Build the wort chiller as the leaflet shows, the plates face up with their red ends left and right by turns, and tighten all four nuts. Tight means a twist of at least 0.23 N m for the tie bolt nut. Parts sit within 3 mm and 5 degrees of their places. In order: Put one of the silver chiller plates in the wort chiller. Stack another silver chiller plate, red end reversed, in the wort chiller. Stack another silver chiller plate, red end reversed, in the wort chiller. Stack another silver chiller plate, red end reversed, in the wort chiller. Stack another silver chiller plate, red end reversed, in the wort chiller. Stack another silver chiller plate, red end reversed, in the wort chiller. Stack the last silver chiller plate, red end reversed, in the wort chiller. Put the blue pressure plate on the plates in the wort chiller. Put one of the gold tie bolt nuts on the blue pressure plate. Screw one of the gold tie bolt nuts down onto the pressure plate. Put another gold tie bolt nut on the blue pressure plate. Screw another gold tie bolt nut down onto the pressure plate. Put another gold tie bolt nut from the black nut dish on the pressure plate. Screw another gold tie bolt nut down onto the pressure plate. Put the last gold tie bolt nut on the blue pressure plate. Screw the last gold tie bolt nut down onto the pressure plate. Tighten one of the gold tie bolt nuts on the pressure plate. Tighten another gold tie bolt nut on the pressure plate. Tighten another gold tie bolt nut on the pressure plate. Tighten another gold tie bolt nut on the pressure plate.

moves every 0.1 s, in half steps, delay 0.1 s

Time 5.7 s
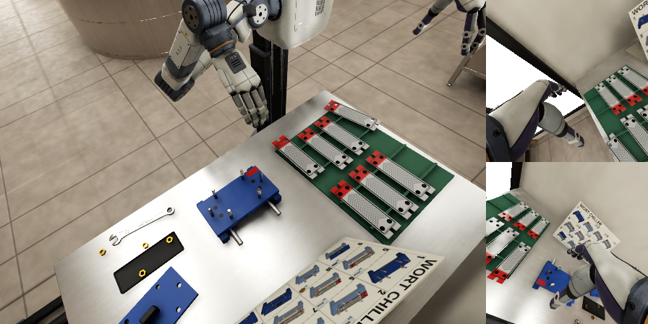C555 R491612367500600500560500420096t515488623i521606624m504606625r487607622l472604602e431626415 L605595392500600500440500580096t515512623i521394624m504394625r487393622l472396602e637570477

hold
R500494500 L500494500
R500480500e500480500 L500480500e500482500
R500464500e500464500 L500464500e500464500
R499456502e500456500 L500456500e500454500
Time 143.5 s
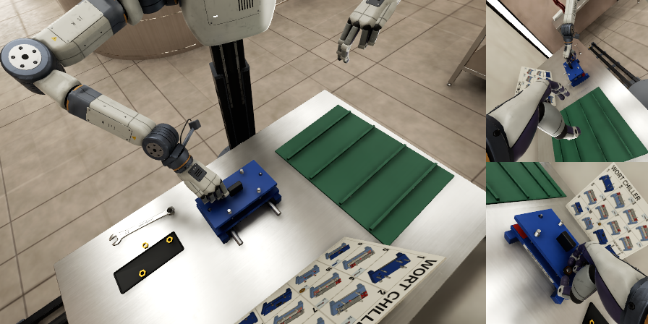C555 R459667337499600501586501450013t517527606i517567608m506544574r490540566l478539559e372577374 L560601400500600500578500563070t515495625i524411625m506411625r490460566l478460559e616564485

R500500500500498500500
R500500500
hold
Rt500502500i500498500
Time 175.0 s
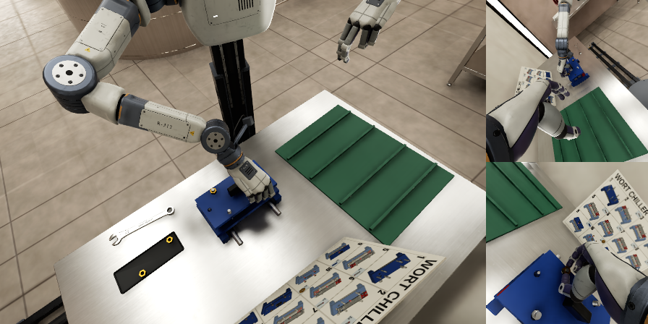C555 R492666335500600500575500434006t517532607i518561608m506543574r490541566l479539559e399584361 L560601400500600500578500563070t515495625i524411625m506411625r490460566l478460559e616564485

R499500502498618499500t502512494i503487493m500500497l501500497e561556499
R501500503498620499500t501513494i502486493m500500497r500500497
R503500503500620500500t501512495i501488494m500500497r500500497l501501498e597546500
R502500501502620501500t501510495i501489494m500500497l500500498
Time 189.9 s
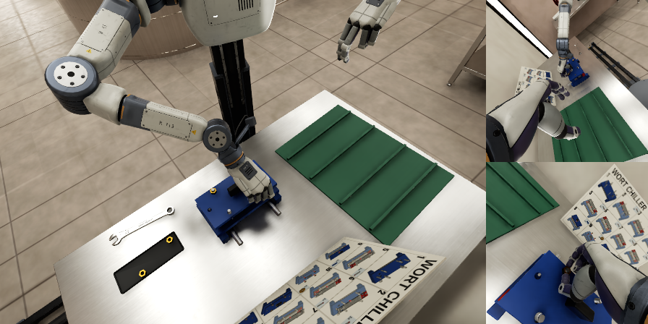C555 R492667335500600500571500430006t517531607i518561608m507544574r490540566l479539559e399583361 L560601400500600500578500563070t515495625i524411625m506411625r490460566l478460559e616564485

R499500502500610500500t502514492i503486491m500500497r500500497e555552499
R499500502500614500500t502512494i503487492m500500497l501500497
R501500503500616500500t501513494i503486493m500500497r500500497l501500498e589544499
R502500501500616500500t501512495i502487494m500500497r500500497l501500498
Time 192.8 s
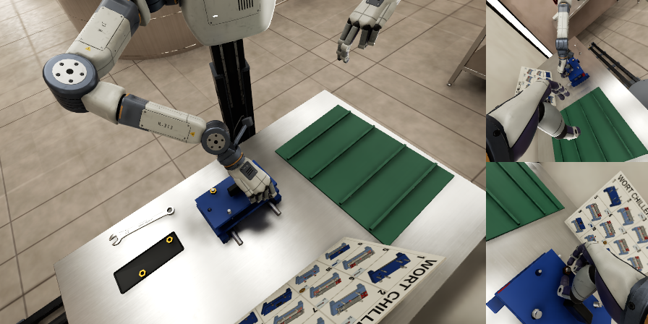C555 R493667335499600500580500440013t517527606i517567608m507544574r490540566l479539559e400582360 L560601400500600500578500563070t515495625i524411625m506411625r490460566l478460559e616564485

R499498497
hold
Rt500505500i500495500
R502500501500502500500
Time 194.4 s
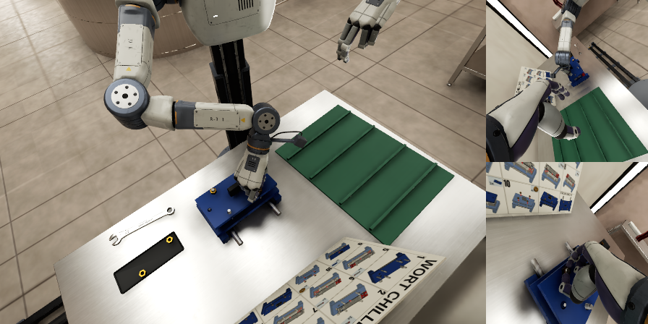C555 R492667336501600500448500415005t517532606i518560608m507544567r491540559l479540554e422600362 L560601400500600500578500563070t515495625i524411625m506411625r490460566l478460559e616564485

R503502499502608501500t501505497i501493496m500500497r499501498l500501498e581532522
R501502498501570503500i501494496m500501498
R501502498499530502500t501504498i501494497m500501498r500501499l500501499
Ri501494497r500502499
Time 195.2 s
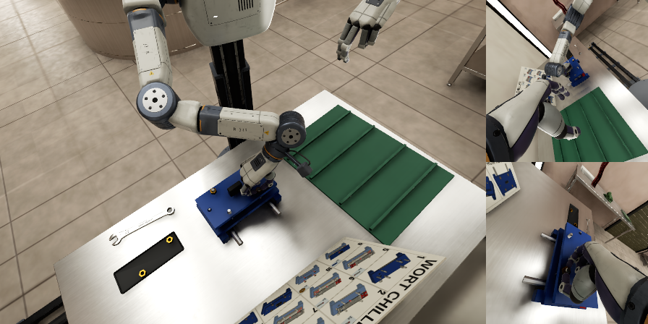C555 R492667336500600499408500461006t517532606i518560608m507545562r490542556l478541551e437607366 L560601400500600500578500563070t515495625i524411625m506411625r490460566l478460559e616565485

R499500496500444500500t500498500i500502500
R497500495500406500500t500495500i499504500e432468478
R497502497500384500500t500494501i499507499m500499503r500499502l500499501
R499500497500380500500t500494501i499505499m500499507r500501504l501497503e405454482
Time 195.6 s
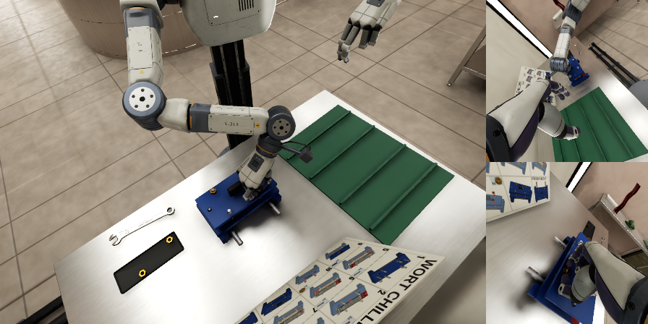C555 R492667336500600500435500424011t517529606i518563608m507545563r490541556l478541551e430604363 L560601400500600500578500563070t515495625i524411625m506411625r490460566l478460559e616565485

R500500500500376500500t500497500i500502500m500499508r500499505l500498505
R500498500503378499500t500501499m500500506l500499504e401450493
R500500500503380499500m499500505r500500502l500500503
R501498498501380498500t500502500r500500502e420446501
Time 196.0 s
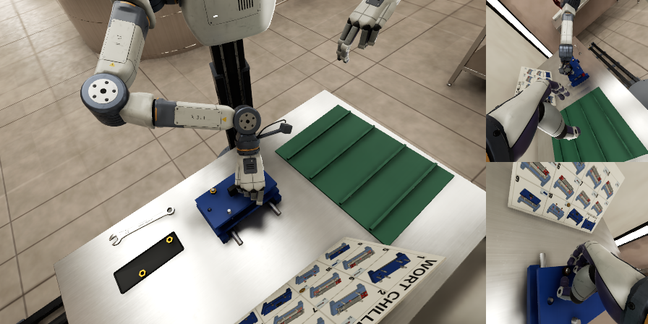C555 R492667335499600501514501401015t517526607i517567608m507544571r490540562l478539556e411595361 L560602400500600500578500563070t515495625i524411625m506411625r490460566l478460559e616564485

R503500499501386498500r500500502l501500502
R503500499501394498500m500500501r500500502e473434493
R503498499499422497500r500500502l500500502
R501494496499462497500r500500502
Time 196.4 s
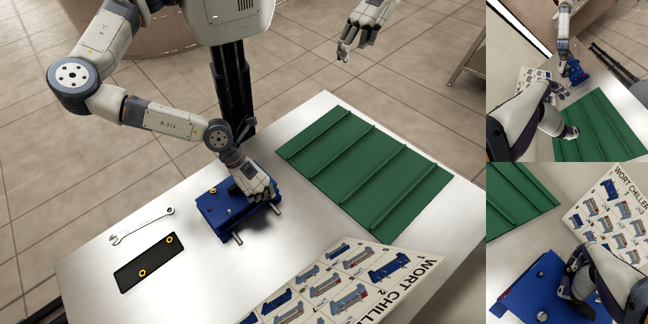C555 R492668336499600500579501439014t517527607i517567608m506543574r490540564l479539558e400584360 L559601400500600500578500563070t515495625i524411625m506411625r490460566l478460559e616565485

R501498498
hold
hold
Rt500505500i500494500
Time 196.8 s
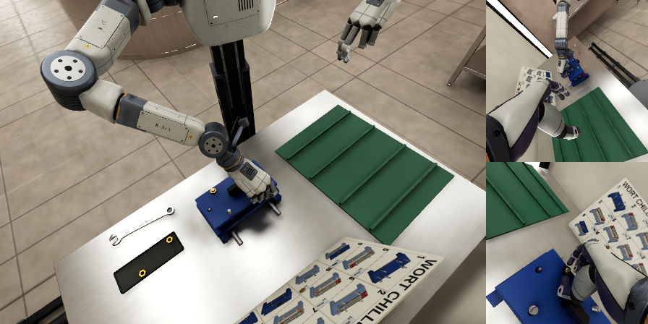C555 R493667335500600500584500446014t517527607i517567608m506543574r490540566l478539559e400580360 L560601400500600500578500563070t515495625i524411625m506411625r490460566l478460559e616565485

R501502498501504498500
R501500498500506500500i501494500
R500500500500516500500
R499500502500550500500t500498499i500499499
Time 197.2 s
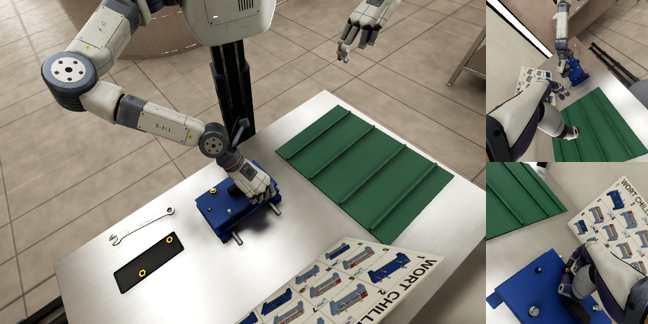C555 R493667335500600500582500443006t517531607i518561609m506543574r490540566l478539559e400580360 L560601400500600500578500563070t515495625i524411625m506411625r490460566l478460559e616565485

R497502501500588500500t501504497i501493496m500500499r500500499l501500499e514560509
R499500502500610500500t501510495i502488493m500500497r500500497l501500497
R499500502500620500500t502513494i503485492e568552499
R499500502500624500500t501511495i503487493m500500497r500500497l501500497
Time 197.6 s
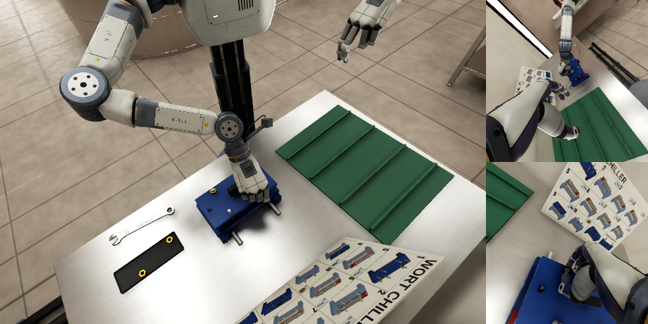C555 R492668335500600501535501406005t518532606i518560608m506543572r490540564l479539558e402590361 L560601400500600500578500563070t515495625i524411625m506411625r490460566l478460559e616564485

R501498503497624501500m500500497r500500497l501501497e598548502
R502498501499624502500t500509496i500490495m500500497
R504498499499624502500t501508496i499491495m500500497r500500497l500500498e604544515
R503500499499624502500t501506497i499492496m500500497l500500498
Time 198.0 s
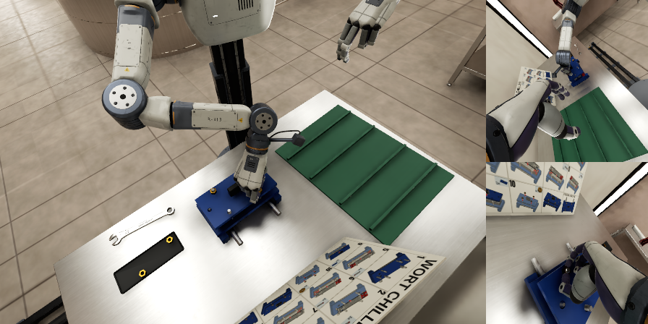C555 R492668336501600501451501413004t517532606i519559608m506543568r491540560l480540554e420601362 L560601400500600500578500563070t515495625i524411625m506411625r490460566l478460559e616564485

R503500499499622502500t501505497i501493496m500500497r499501497l500500498e593532524
R500500500501586503500t501503498i501494497m500500497l500501498
Rt501502498i501495497
R499500497500510500500i501496497m500501498r500501499l500501499
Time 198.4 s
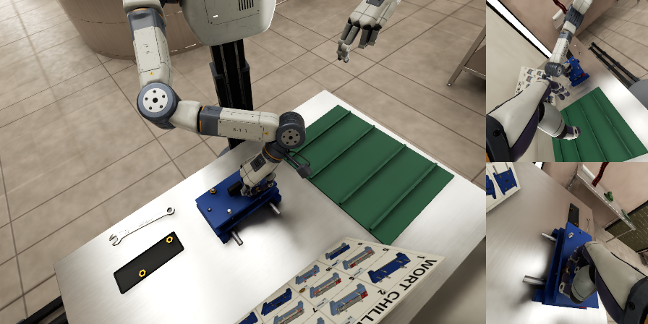C555 R493667336500600500407500464004t517532606i518559609m506543565r490541557l479540552e437607366 L560601400500600500578500563070t515495625i524411625m506411625r490460566l478460559e616564485

Rt501501499m500501500r500502500l500501500
hold
R499498497500498500500i500497499r500500501
R499498497500492500500t500501500i500499500r500499500
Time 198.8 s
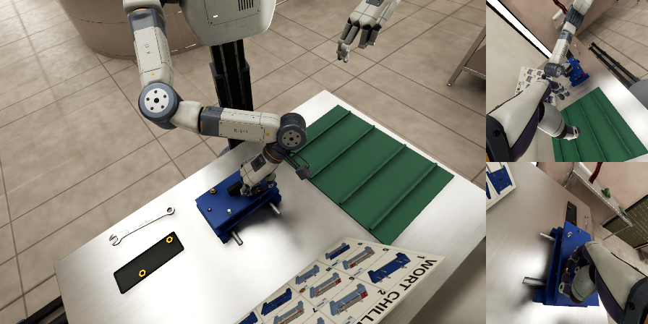C555 R493668336501600500406500465005t517532606i518560608m506544564r490543557l478541552e438608366 L560601400500600500578500563070t515495625i524411625m506411625r490460566l478460559e616564485

R499496496500472500500t500498500i500502500m500500499l500499500
R497498495500430500500t500496501i500504500e454476481
R497500495500396500500t499494500i499507499m500499501r500499501l500499501
R496500499500380500500t499494500i499505499m500499505r500499504l501498503e411456475
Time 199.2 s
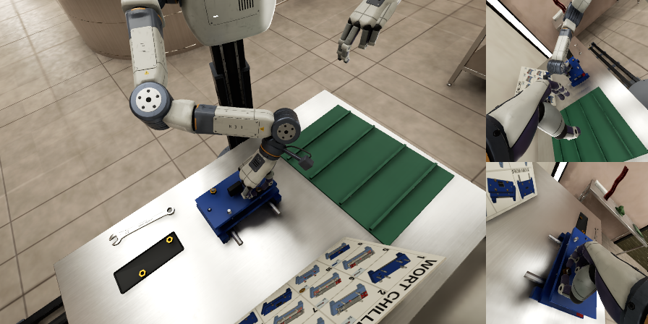C555 R492667336501600499422500437010t517529607i518563609m506544563r490541557l478540552e434606365 L560602400500600500578500563070t515495625i524411625m506411625r490460566l478460559e616564485

R500500500500376500500t500497499m500500506l501499505
R500498500500376500500t501501500m500500506e405452488
R502500501500376500500m500500506r500500502l500500502
R503500499500378500500t500502500r500500502l500500502e410448500
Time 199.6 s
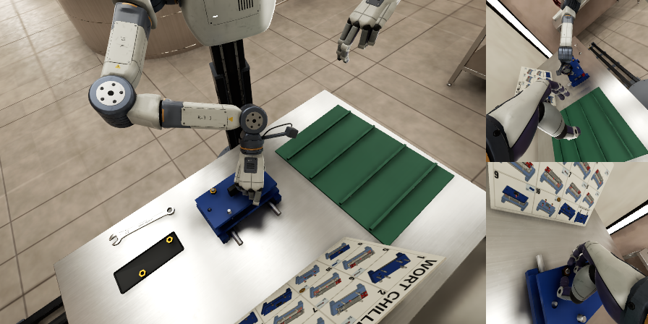C555 R492667335500600500498500400015t517526607i517567608m506544571r490541561l479539556e415597361 L560601400500600500578500563070t515495625i524411625m506411625r490460566l478460559e616564485

R501500498500380500500r500500502
R501498498503386499500r500500502l501500502e446440499
R502500501503398499500r500500502
R503496497501434496500r500500502l500500501
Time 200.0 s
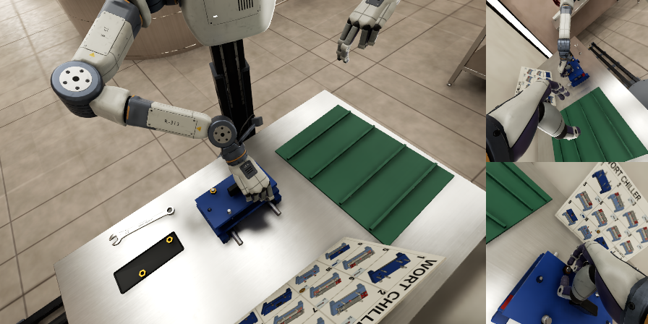C555 R492668336498600501571501430014t517527607i517567608m506543574r490540564l479539559e400586361 L559601400500600500578500563070t515495625i524411625m506411625r490460566l478460559e616564485

R502496494499472496500r500500502e499470496
R501498498
hold
hold
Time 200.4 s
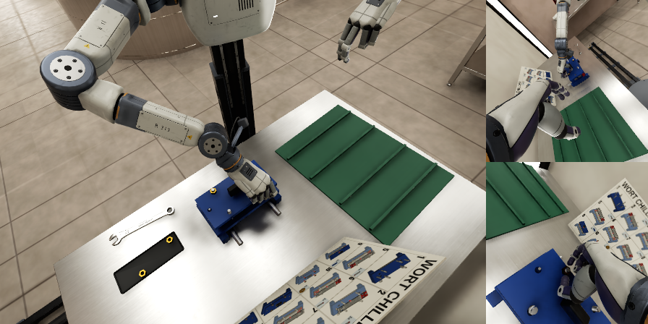C555 R493667335500600500584500446013t517527607i517567608m506543574r490540566l478539559e400579360 L560601400500600500578500563070t515495625i524411625m506411625r490460566l478460559e616564485

R500502500t501505500i501495500
R501502498500504500500
R501502498500508500500t500504500i500495500
R500500500500516500500i500496500
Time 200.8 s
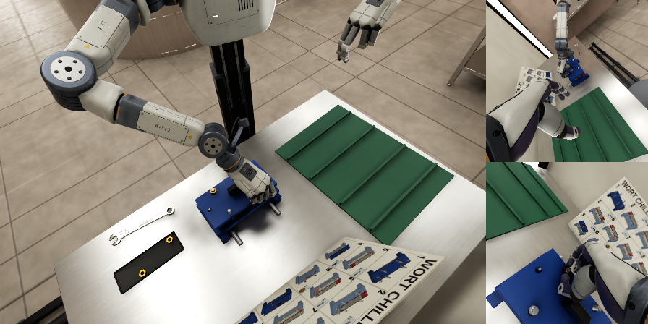C555 R493667335500600500583500445007t518531607i518563608m506543574r490540566l478539559e400580360 L560601400500600500578500563070t515495625i524411625m506411625r490460566l478460559e616564485

R499500502502550501500t500498499i500498499
R499502502502586501500t501505496i502493496m500500498r500500498l501501499e512558508
R499502502500612500500t502512493i503487492m500500497r500500497l501500497
R500500500497620501500t502514493i503485491m500500497r500500497l501500497e568556499
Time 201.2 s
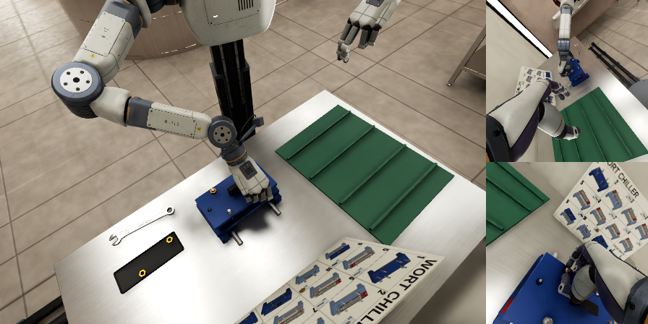C555 R492668335500600501554501416006t518532605i519561607m506543572r490541565l479539559e400587361 L560601400500600500578500563070t515495625i524411625m506411625r490460566l478460559e616564485

R501500503497624501500t501515494i502485492m500500497r500500497
R502500501499624502500t500514494m500500497r500500497l500500498e598548502
R504500501500624500500t499513494i501487493m500500497r500500497l500500498
R504502501499622502500t500511494i500489494m500500497r500500497l500501498e603542514
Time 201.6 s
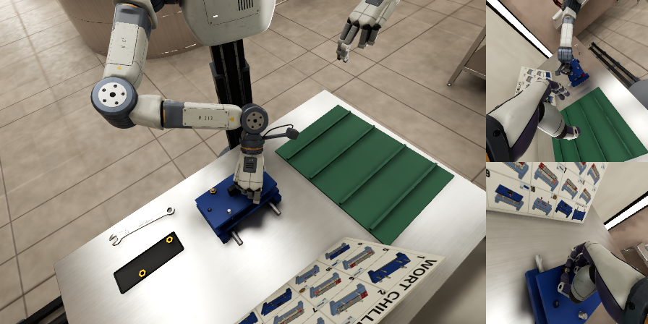C555 R492667336501600500471501404005t519532606i520560608m506543568r490540561l479539555e415598361 L560601400500600500578500563070t515495625i524411625m506411625r490460566l478460559e616564485

R502502501501624503500t500510495i500491495m500500497r500500497l501501498
R502502501502622501500t500508496i501492496m500500497l500501498e593532524
R500502500502586501500i501493496r500501498l500501498
R500502500501538503500t500506496m500501498
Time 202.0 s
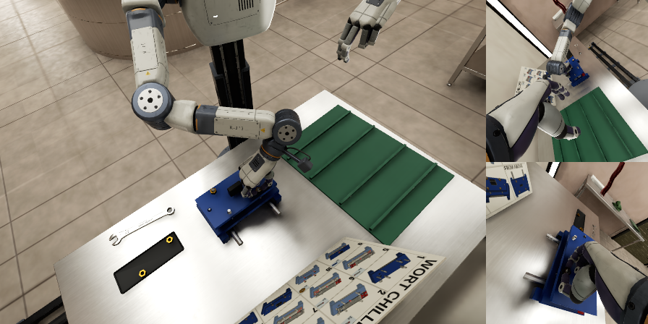C555 R492667336501600500410501457005t518532607i518560608m506544565r490540558l479540553e434607365 L560601400500600500578500563070t515495625i524411625m506411625r490460566l478460559e616565485

Ri501494497l500501499
Rt500505497m500501499r499501499l500501499
hold
R498502499500498500500t500503498i501496498
R498500499500492500500t500501500i500499500r501500500
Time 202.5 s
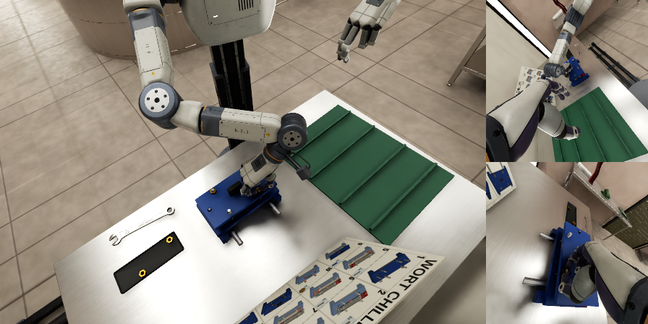C555 R493667336500600500406500465006t518532606i518560608m506545563r490542557l478542551e438608366 L560601400500600500578500563070t515495625i524411625m506411625r490460566l478460559e616564485

R499500497501472498500t500498500i500502500r501499501l500499501
R499500497501434498500t500496501i500504500
R497498497500400500500t499495500i499505500e428466477
R498498499500384500500
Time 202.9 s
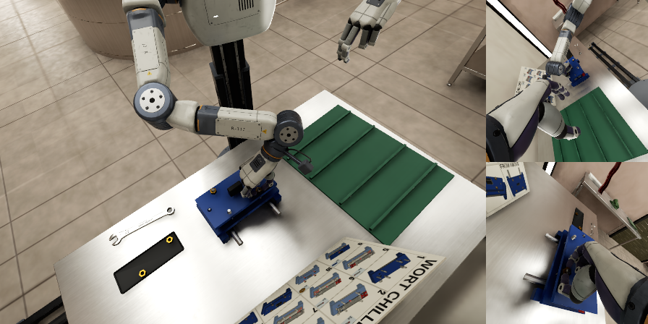C555 R493667336500600500416500445009t518530607i518562608m506545563r491541557l478541552e434606365 L560602400500600500578500563070t515495625i524411625m506411625r490460566l478460559e616564485

R498500499500380500500i500503500m500499501r500500501e406452480
R500500500500382500500i500501500m500499502l501500501
R501500498501380498500t500501500m500499506r500500504l501499504e403452494
R503500499501380498500m500500506r499499504l500499503
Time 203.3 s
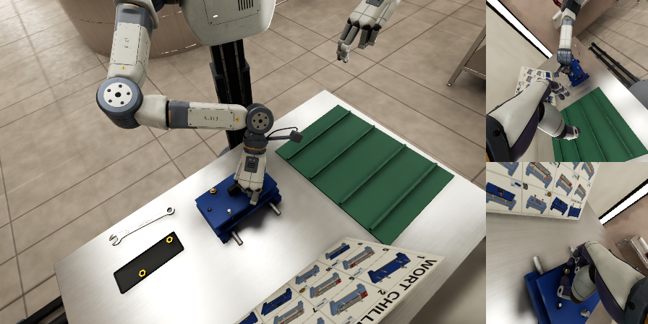C555 R492667335499600500483500401014t517527607i518566608m506544564r491541558l478541552e416597361 L560601400500600500578500563070t515495625i524411625m506411625r490460566l478460559e616564485

R501498498501382498500m500500506r500498503e422448502
R503498499501384498500m500500505r500499503l500500502
R503498497501400498500m500500504r500500502e470438495
R503498497501440496500r500500502
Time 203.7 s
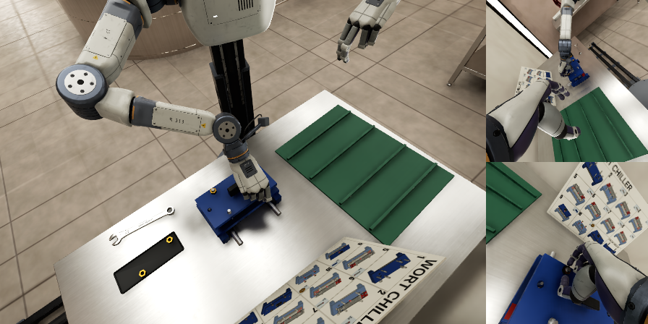C555 R492668336498600500562501421013t517527607i517566608m506543572r491539563l478540556e401587361 L560601400500600500578500563070t515495625i524411625m506411625r490460566l478460559e616564485

R503496497r500500502l500500502
hold
R501498498r500501501
Rl501499501
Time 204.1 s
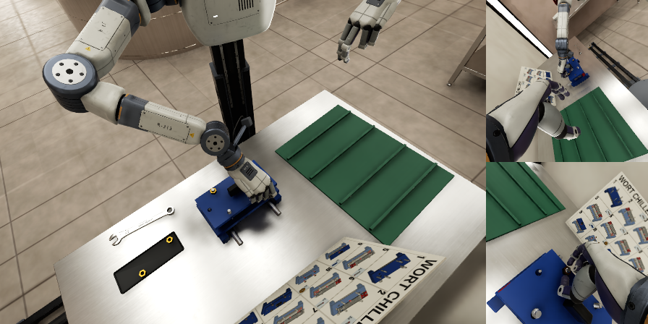C555 R493667335500600501580501440013t517528607i517567608m506544574r491539565l478540558e399582360 L560601400500600500578500563070t515495625i524411625m506411625r490460566l478460559e616564485

hold
Rt500505500i500494500
R500502500498502499500
R500502500498504499500i501494500
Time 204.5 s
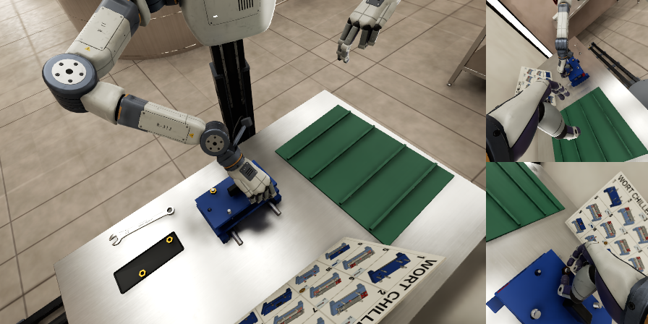C555 R493667335500600501580500440009t517530607i518564609m506544574r491540566l479539559e399582360 L560601400500600500578500563070t515495625i524411625m506411625r490460566l478460559e616564485

R500502500500508500500t500500499i500499499
R500502500502522501500t501503498i501494497m500500499r499500499
R499502502502560501500t501509495i502489494m500500497r499500497l500500498
R499502502500596500500t502513493i503486492r500500497e532556504
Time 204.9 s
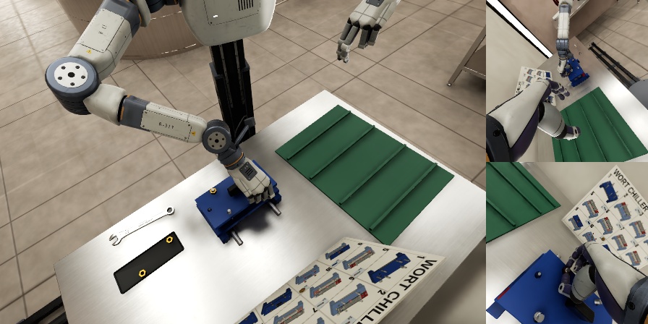C555 R492668335500600501572501431005t517532606i518560608m506544573r490540565l479539559e399584361 L560601400500600500578500563070t515495625i524411625m506411625r490460566l478460559e616564485

R499500502498616499500t501511495i502488493m500500497r500500497l501500497
R501500503498620499500i502487494m500500497r500500497e580552499
R501502503499620502500t501510496i502489495m500500497r500500497l501501498
R502502501501620503500t501509496m500500497r500500497l500500498e601546506
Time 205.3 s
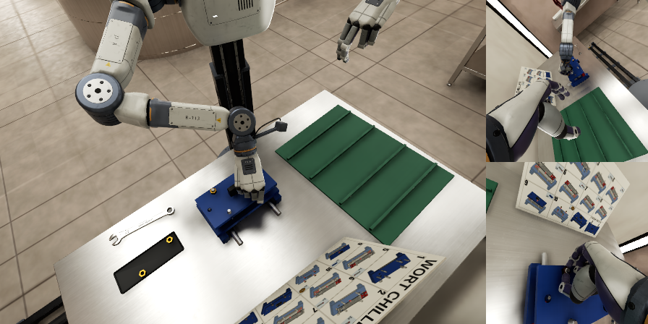C555 R492667336501600500501500400005t517532606i518560608m506544569r490540561l479539556e408595361 L560601400500600500578500563070t515495625i524411625m506411625r490460566l478460559e616564485

R502502501502620501500t501507496i502491495m500500497l500500498
R504502499500620500500t501506497i501492496m500500497r500501497l500500498e599542518
R503502499499620502500t501505497i500493496m500500497l500501498
R503502499501606503500i500494497e581526522
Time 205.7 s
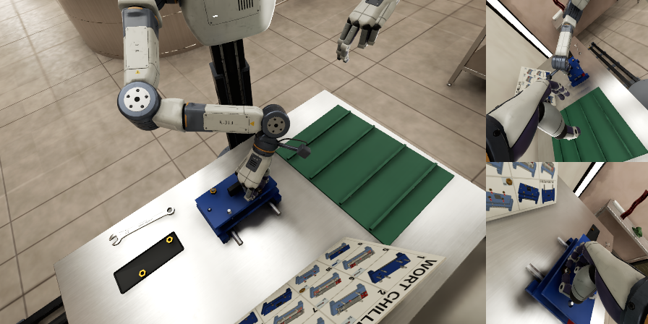C555 R492667336501600500427501432005t517532606i518560609m506544565r490540558l479540553e427604363 L560601400500600500578500563070t515495625i524411625m506411625r490460566l478460559e616564485

R501504498501564503500t501504498m500501498r500501499l500501499
R501502498i501494497l500501499
R499502497500504500500t501503498m500501499r499501499
Rr499501499l500501499
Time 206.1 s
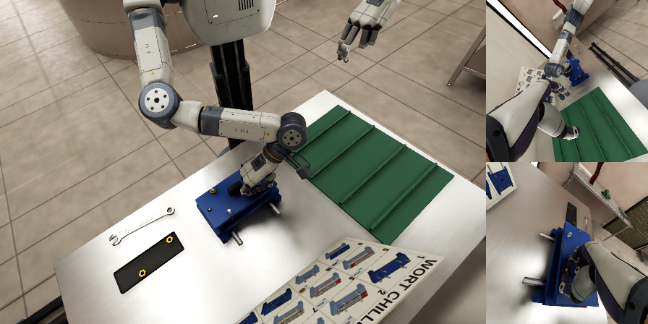C555 R492667336500600500407500464005t517532606i518560609m506545563r490541557l478541552e438608366 L560601400500600500578500563070t515495625i524411625m506411625r490460566l478460559e616564485

Ri501495497
Rt500501499i500498499
Rt500499500i500501500r501499501l500499501
Rt500497500i500503500
Rt500495502i499505500
Rt500492502i499507500m500499504r500499502l501499502
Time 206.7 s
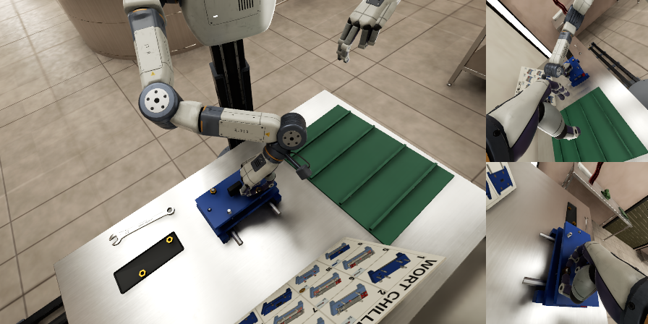C555 R492667336500600500406500465009t517530606i518562608m506545563r491541557l478541552e438608366 L560601400500600500578500563070t515495625i524411625m506411625r490460566l478460559e616564485

Rt500493500i499506499m500499506r499499506l501498503
Rt500498499m500500506l501499505
Rm500500506
Rt500502499i500499500m500500505r500500502l500499502
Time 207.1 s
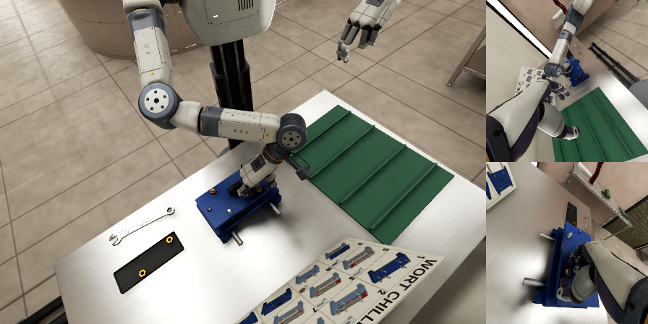C555 R492668336500600500406500465018t517524607i517569608m506544569r490540562l479539556e438608366 L560601400500600500578500563070t515495625i524411625m506411625r490460566l478460559e616564485

R500498500i500499500m500499504r500500502l500500502
R500478500t500501500r500500502e496472486
R499452497m500500501r500500502e495442471
R473440481500498500500l500500501e471418461
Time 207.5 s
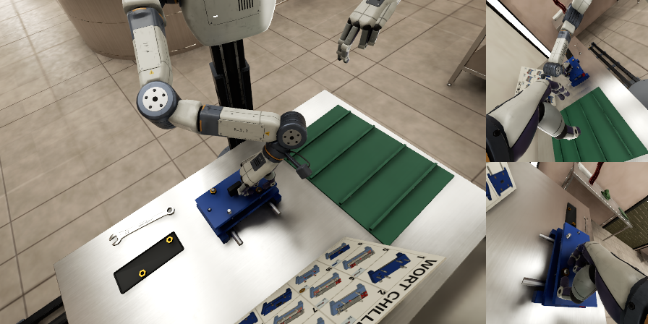C555 R492665336500600500406500465016t517525606i517568608m506543574r490540565l478539558e438606365 L560601400500600500578500563070t515495625i524411625m506411625r490460566l478460559e616564485

R433448459500494500500e437412461
R398468439502490501500e409428470
R380488429503488499500e396454485
R375500426503486499500e391472498
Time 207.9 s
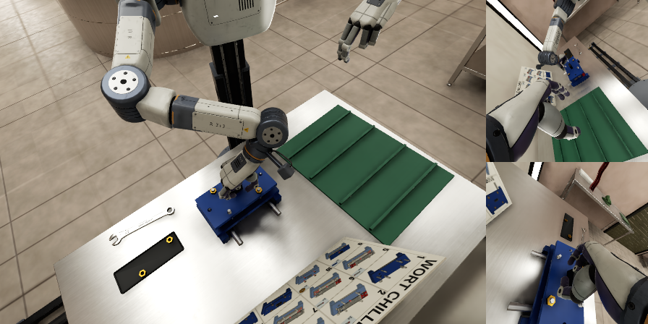C555 R478656327500600500408500460015t517526607i517568608m506544574r490540566l478539559e427590358 L560602400500600500578500563070t515495625i524411625m506411625r490460566l478460559e616564485

R375502424500486500500e397478507
R379504425499486502500e408482512
R379506427498486499500e413482516
R381520428498488499500e422496521
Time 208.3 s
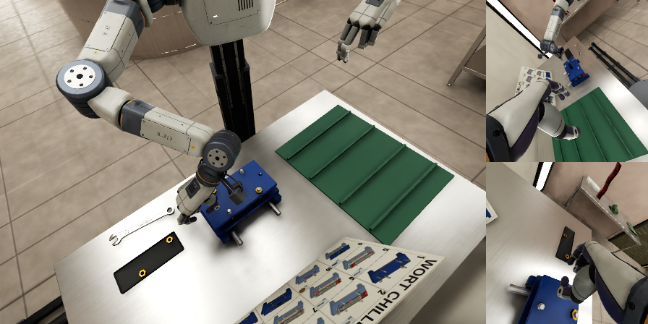C555 R453657312500600500413500451015t517526607i517568608m506544574r490540566l478539559e406585359 L560601400500600500578500563070t515495625i524411625m506411625r490460566l478460559e616564485

R384540431498488499500
R391556435500488500500
R396562437500490500500
R402564439499490502500
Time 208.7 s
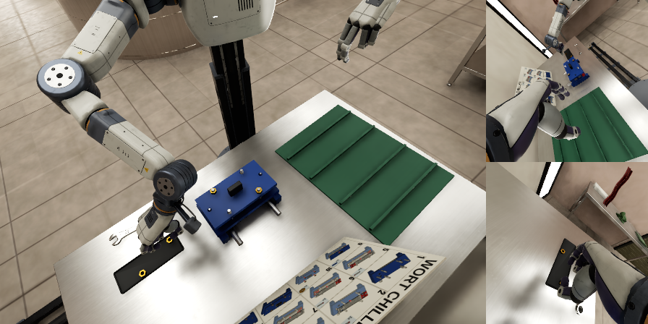C555 R429665298501600501417501444015t517526607i517568608m506544574r490540566l478539559e393586364 L560601400500600500578500563070t515495625i524411625m506411625r490460566l478460559e616565485

R405562442497490501500
R419552451498490499500e498518506
R440538464498494499500
R467522479
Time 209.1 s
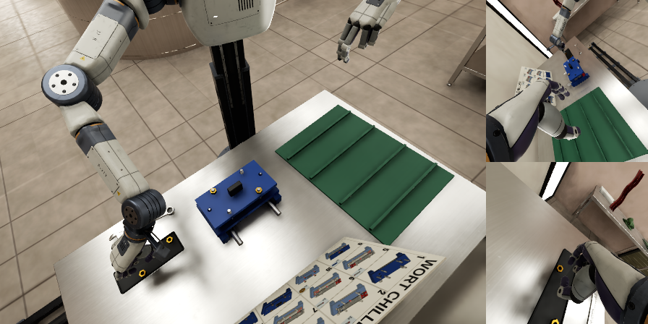C555 R411676287500600501421501438015t517526607i517568608m506544574r490540566l478539559e390591366 L560601400500600500578500563070t515495625i524411625m506411625r490460566l478460559e616565485

hold
hold
hold
hold
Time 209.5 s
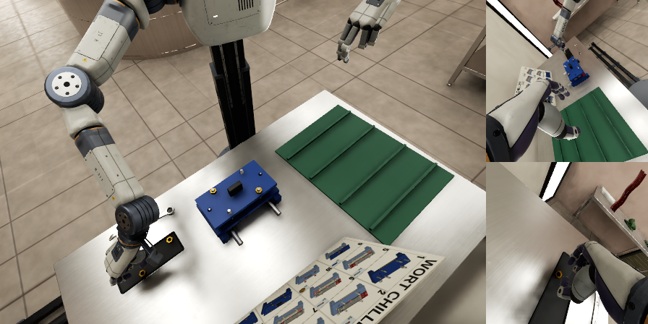C555 R408678286500600500422500438015t517526607i517568608m506544574r490540566l478539559e391592366 L560601400500600500578500563070t515495625i524411625m506411625r490460566l478460559e616564485

R501520498
R501538498
R501546498
R500540500
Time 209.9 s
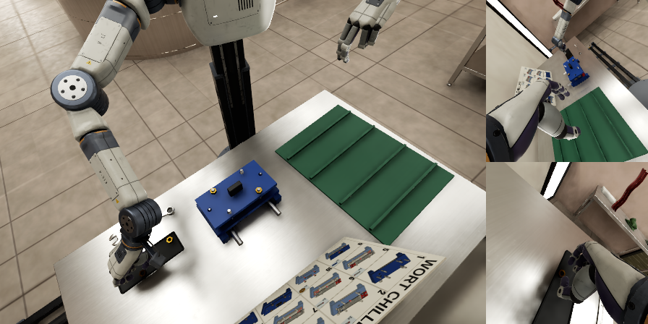C555 R408683286500600500421500438015t517526607i517568608m506544574r490540566l478539559e393594366 L560601400500600500578500563070t515495625i524411625m506411625r490460566l478460559e616564485

R500530500
R500520500
hold
hold
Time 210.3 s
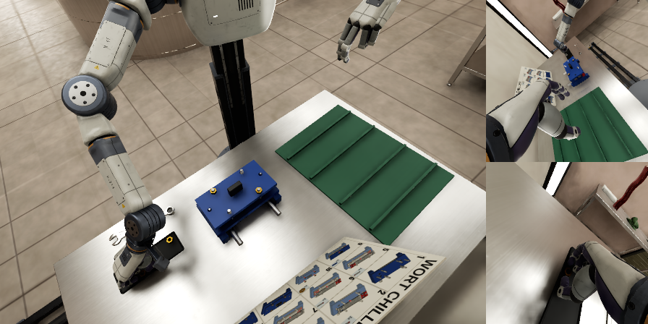C555 R408688285500600500421500438015t517526606i517568607m506544574r490540566l478539559e396598366 L560601400500600500578500563070t515495625i524411625m506411625r490460566l478460559e616564485

R499504502
hold
Ri500500501
Rt501504500i501496501
hold
Rt500504500i500495500
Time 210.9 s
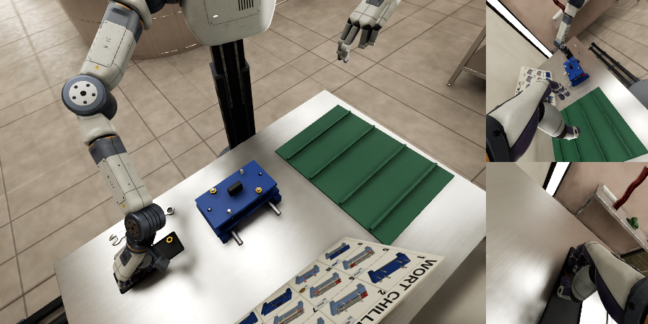C555 R408688285500600500421500438012t517528606i518566607m506544574r490540566l478539559e396598366 L560601400500600500578500563070t515495625i524411625m506411625r490460566l478460559e616564485

Ri500495500
Rt500502500
R500504500t500498500i500496501
Rt500500499i500499499
